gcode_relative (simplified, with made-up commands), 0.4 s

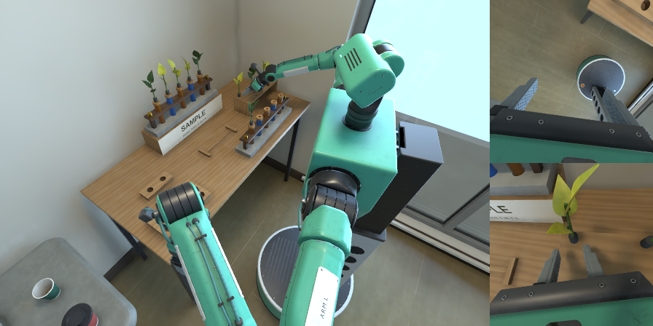R 611 -616 994, 71 0 -71, -1 -100 -1, 38. L 365 432 1222, 0 0 -100, 0 -100 0, 110. Base. Camera 157 639 1852, 23 -62 -75, -94 -35 0

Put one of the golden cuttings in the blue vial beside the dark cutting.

T1 G91 G1 X11.8 Y-3.1 Z-12.5 A0.0 B-0.3 C-2.1 S38.1
